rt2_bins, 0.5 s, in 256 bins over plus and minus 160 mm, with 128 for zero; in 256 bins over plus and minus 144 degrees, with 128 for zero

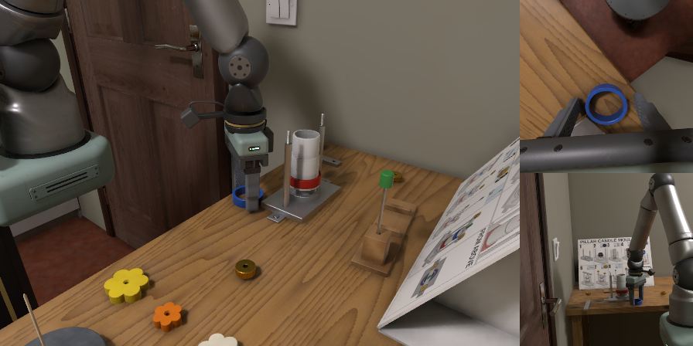R 192 -391 18, 0 0 -100, 58 81 0, 73. Camera -245 -762 349, 70 55 -46, 61 -79 0

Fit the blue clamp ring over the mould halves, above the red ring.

0 128 127 128 128 128 128 153
